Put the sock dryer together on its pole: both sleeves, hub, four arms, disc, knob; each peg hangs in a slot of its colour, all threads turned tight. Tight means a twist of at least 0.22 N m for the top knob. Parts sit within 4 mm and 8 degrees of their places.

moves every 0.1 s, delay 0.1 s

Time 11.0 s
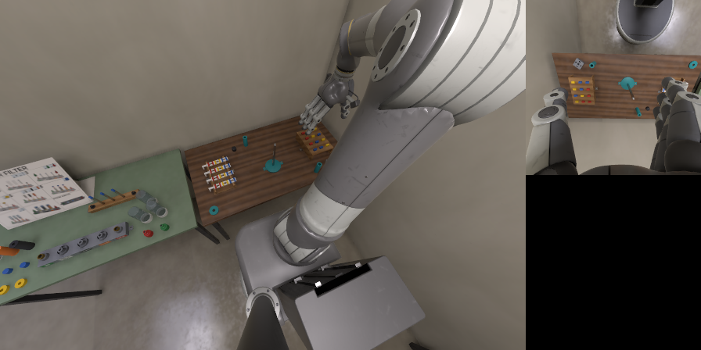C559 R569626388500600500407500464152t500408676i530590678m500590678r470590678e550525296

hold
B503500496
B510500484
B519499468
R501501502 B528499454
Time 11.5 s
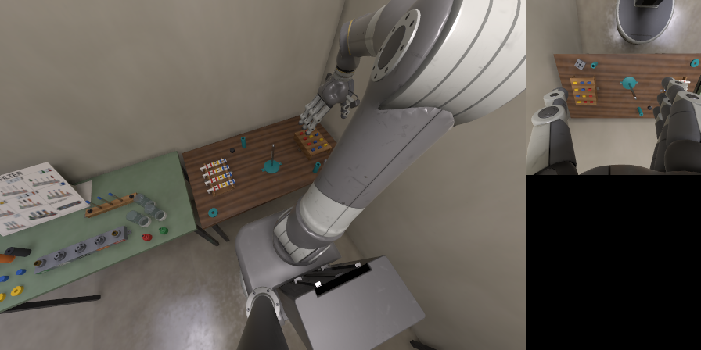C559 R569626388500600500407500464152t500408676i530590678m500590678r470590678e550525297

B535498444
B539498435
B542497432
R501500500 B542497431
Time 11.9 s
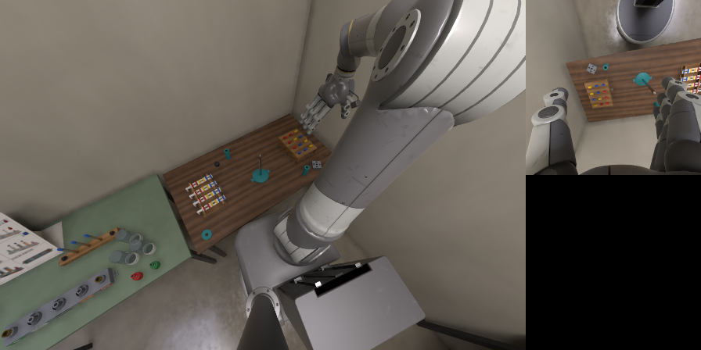C559 R570626388500600500407500464152t500408676i530590678m500590678r470590678e550525297

B540498435
B535498444
B529499453
B521499467
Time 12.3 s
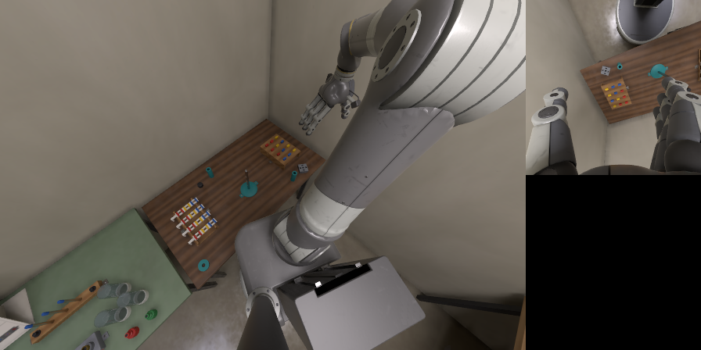C559 R570626388500600500407500464152t500408676i530590678m500590678r470590678e551525296

R499499499 B511499482
hold
R499499498
hold
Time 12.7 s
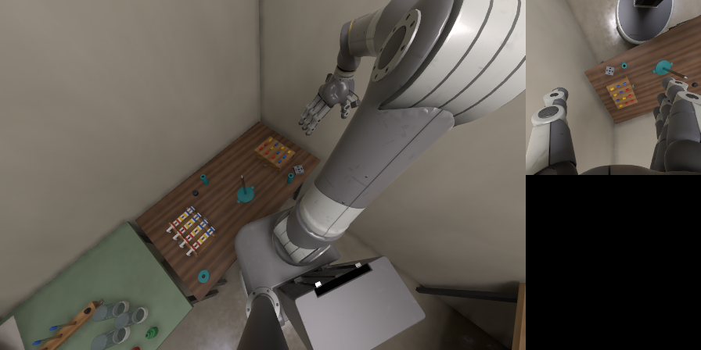C559 R570626388500600500407500464152t500408676i530590678m500590678r470590678e550525297

hold
hold
hold
hold
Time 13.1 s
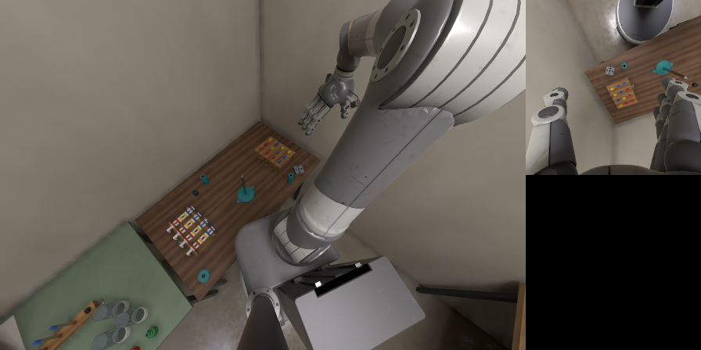C559 R570626388500600500407500464152t500408676i530590678m500590678r470590678e550525297

R500503500e500503500
R500509500e500509500
R500515500e500516500
R500521500e500520500
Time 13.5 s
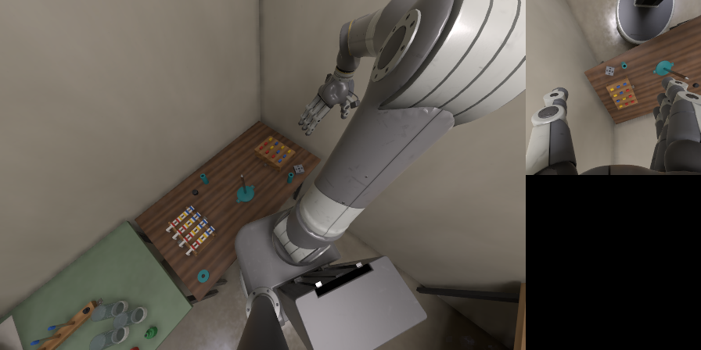C559 R570626388500600500407500464152t500408676i530590678m500590678r470590678e550525297

R500525500e501521501
R500524500e501521501
R500523500e501521500
R500521500e500521500
